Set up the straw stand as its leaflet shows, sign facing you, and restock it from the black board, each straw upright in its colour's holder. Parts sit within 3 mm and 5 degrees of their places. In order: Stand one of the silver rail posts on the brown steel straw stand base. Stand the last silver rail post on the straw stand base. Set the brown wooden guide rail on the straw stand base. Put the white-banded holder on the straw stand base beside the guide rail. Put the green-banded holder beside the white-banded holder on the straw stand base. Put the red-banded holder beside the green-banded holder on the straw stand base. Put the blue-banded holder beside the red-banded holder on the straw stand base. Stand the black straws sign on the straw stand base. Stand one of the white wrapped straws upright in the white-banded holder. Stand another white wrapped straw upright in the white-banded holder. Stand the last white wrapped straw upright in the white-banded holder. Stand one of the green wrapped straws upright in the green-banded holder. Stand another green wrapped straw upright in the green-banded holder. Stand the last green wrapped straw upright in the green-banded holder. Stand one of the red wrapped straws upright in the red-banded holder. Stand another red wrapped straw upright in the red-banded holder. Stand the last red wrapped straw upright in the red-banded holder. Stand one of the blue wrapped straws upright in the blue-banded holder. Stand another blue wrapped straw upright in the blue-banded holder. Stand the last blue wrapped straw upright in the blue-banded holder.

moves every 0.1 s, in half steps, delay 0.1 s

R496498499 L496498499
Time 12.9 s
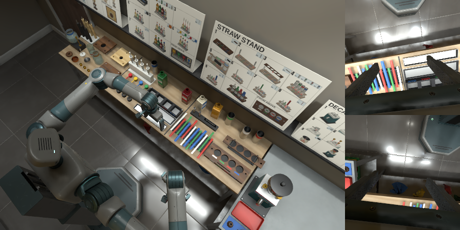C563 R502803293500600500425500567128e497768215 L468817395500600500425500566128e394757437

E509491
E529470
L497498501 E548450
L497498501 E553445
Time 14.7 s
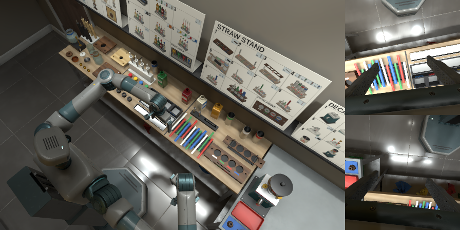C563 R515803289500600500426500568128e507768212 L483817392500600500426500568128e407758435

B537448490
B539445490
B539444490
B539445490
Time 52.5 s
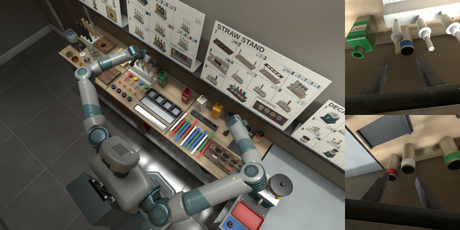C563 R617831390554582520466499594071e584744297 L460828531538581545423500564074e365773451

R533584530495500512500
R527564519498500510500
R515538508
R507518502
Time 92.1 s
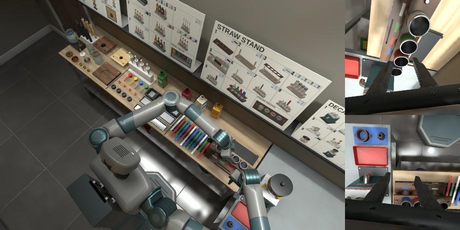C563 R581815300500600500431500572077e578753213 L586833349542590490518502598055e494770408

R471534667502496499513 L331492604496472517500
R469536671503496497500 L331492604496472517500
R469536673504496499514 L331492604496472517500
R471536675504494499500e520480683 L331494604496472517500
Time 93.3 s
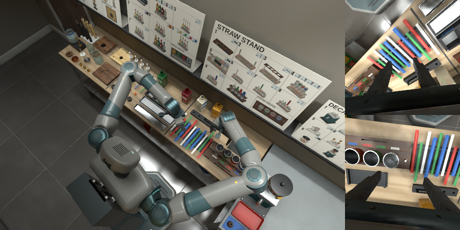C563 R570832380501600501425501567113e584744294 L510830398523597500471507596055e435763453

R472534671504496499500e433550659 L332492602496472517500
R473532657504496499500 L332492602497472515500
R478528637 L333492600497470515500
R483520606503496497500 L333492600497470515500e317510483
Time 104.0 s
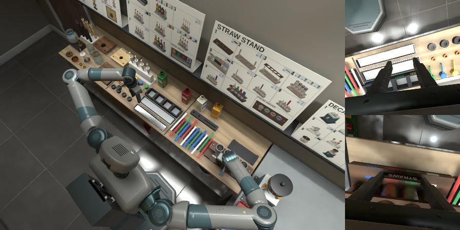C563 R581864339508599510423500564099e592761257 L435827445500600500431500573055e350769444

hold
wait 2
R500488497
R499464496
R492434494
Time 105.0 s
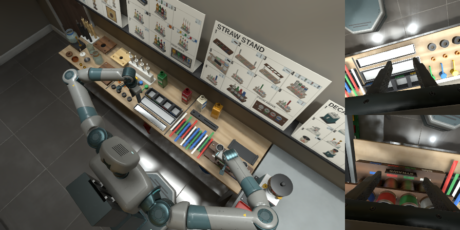C563 R578851338508599509424500565112e591755254 L435827445500600500431500573055e350769444

R413354493492508506500e479416513
R407356493491508508500e476414518
R405356494491508508500e473412523
R408362494492510509500e470414523
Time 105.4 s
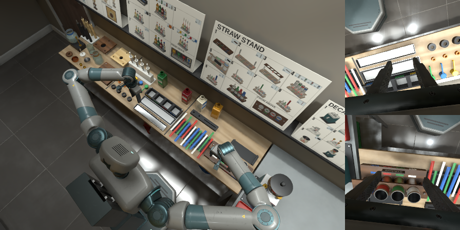C563 R566829338505600506427500568112e588742255 L435827445500600500431500573055e350769444

R418376494494508508500
R432398495494508508500
R449422496
R465446496495504504500
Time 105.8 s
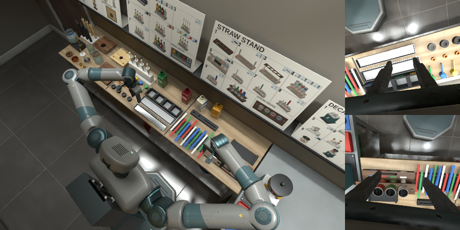C563 R553810337502600502430500571112e583729258 L435827445500600500431500573055e350769444

R479470497
hold
hold
hold
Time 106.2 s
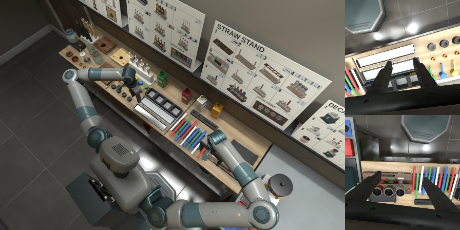C563 R548803337500600500431500572112e582726259 L435827445500600500431500573055e350769444

R500498497
B499505504
B497516513
B494530524
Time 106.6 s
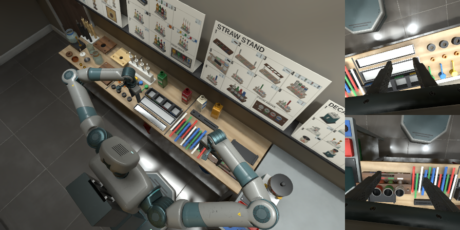C563 R548803338500600500430500572112e581726260 L433827446500600501431500572055e349769444

B491542534
B489552542
B487559548
B486563551
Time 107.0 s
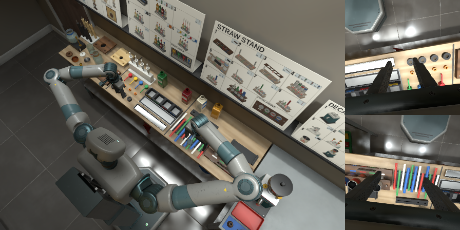C563 R526803361500600500423500564112e570725283 L401827456500600500423500564055e322769445

L501498497500500500500 B485563551
B486560549
B487554545
B490546538
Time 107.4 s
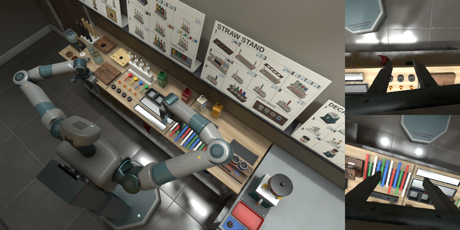C563 R493803388500600500415500552112e548726317 L356827464500600500415500553055e279769442

B492535529
L507494495 B496522519
B498509508
hold
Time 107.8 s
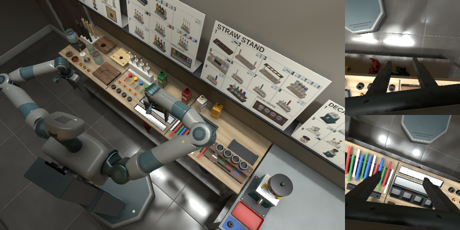C563 R474803400501600500411501546112e533726336 L332827465501600500411501546055e254769437

hold
hold
hold
hold
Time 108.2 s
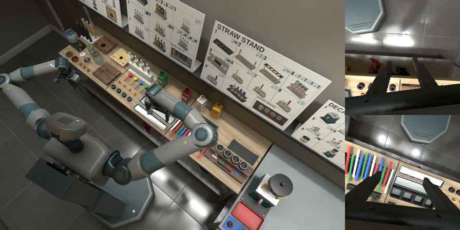C563 R476803399500600500411500546112e532726336 L333827465500600500411500546055e253769436

hold
hold
hold
R501504497 L501502497
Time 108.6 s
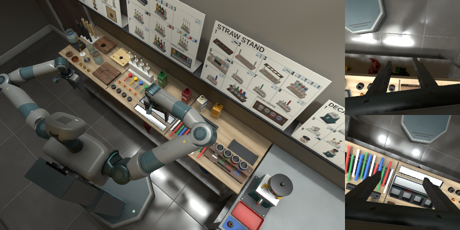C563 R475803399500600500411500546112e532726337 L333827465500600500411500546055e253769436

R499514498e499516503 L499514498e503516503
R499530498e499534503 L499530498e503532503
R501548497e501552502 L499548498e503550501
R501564497e501562504 L501562497e501558502
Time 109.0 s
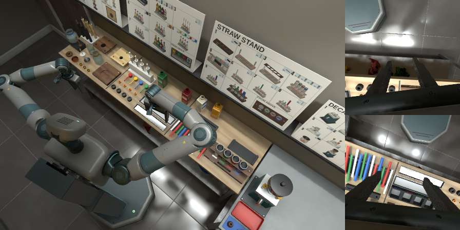C563 R475806399500600500411500546112e532727337 L333830465500600500411500546055e253771436

R501568497e502566506 L501566497e501562502
R500568496e502564506 L501566497e501562502
R500558496e501560504 L499556498e501558502
R499552496e501556502 L499552498e503554501
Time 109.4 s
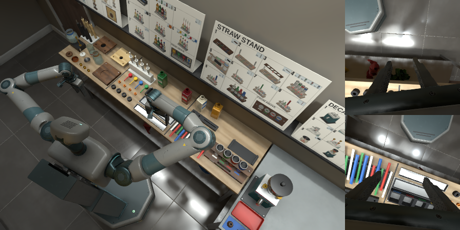C563 R475816399500600500411500546112e532737337 L333841465500600500411500546055e253780436

R499552498e499556503 L501552497e503554501
R501554497e499558503 L501554497e503556503
R501554497e499558503 L501554497e503556503
R501550497e498556501 L501550497e503556503
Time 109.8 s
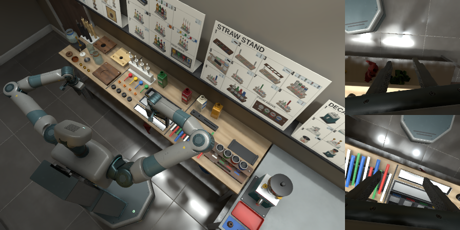C563 R475825399500600500411500546112e532746337 L333849465500600500411500546055e253789436

R501540497e497550499 L499540498e503552503
hold
hold
R499504498
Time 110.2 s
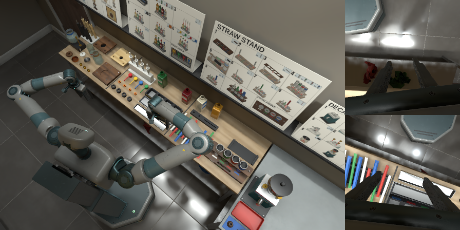C563 R475831399500600500411500546112e532753337 L333855465500600500411500546055e253797436

hold
hold
E492500
E469500
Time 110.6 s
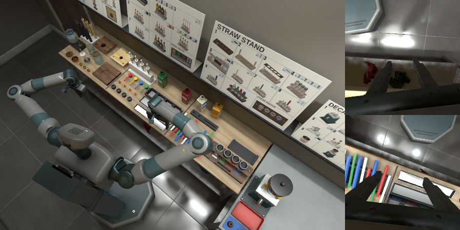C563 R475831399500600500411500546112e532754337 L333855465500600500411500546055e253797436

L501498497 E437500
E403500
R501498497 E377500
E365500
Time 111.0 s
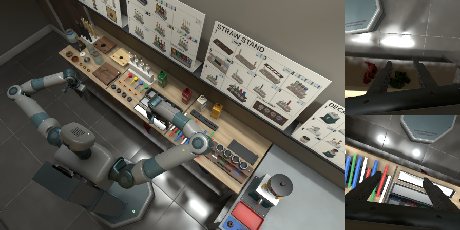C563 R475831399500600500411500546112e532754337 L333856465500600500411500546055e253797436

E369500
E389500
E422500
hold
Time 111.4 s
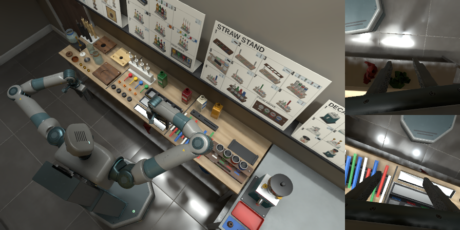C563 R475831399500600500411500546112e532754337 L333855465500600500411500546055e253797436

hold
hold
hold
hold
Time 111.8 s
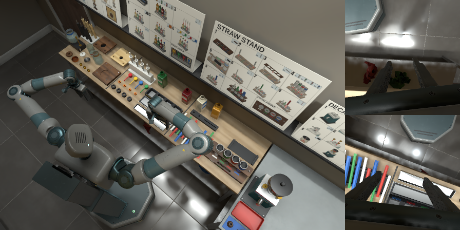C563 R475831399500600500411500546112e532754337 L333856465500600500411500546055e253797436

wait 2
R516508488500526500500
R532516478500552500485
R547522470500578500500e516510455
R555526464501590498467e516510448
R559528464499596498500e516510446
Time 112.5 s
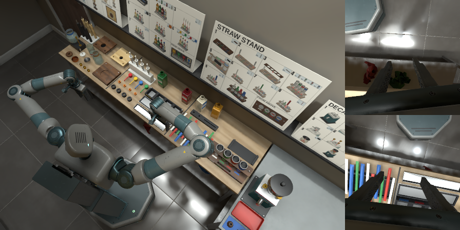C563 R478833397500600500423500563097e534755333 L333856465500600500411500546055e253797436

R560528462499600498482e517514445
R559530464498600499500e517516445
R560530462499602498483
R560530462499602498500
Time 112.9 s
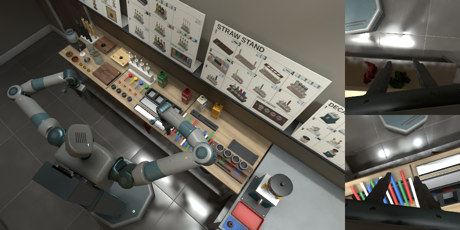C563 R488838392501600499465501594061e536757324 L333856465500600500411500546055e253798436

R560528462499602498484
R559528464501600498500e525552445
R559530464501600498500e527562446
R560530462499600498500e525562447
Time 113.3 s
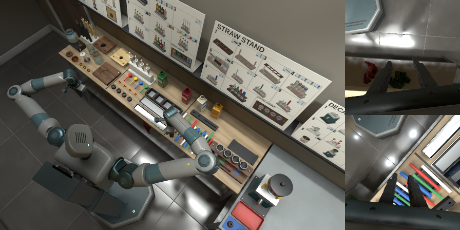C563 R497842386501600498520502598028e539762315 L333855465500600500411500546055e253798436

R562530462499602498500e516548446
R560530462499602498500e516556446
R559530464499602498500
R557530463499602498500
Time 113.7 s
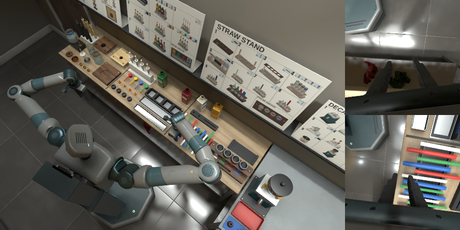C563 R506847381500600497568502573028e543771306 L333856465500600500411500546055e253798436

R560530462499600498500
R559530464499600498500e507556448
R559528464499600498500e505554449
R559530464499602498500e502546446
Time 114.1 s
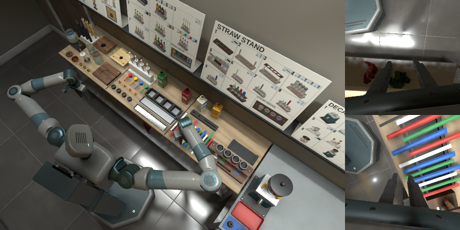C563 R516852375499600497596502527028e544779297 L333855465500600500411500546055e253797436

R559530464499602498500
R559530464499600498500
R555528464499596498500
R547524468499584498500
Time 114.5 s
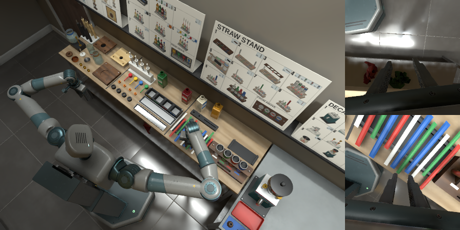C563 R525857370498600497596501473028e544787289 L333855465500600500411500546055e253798436

R537518476499566498500
R524510484501542498500
hold
hold
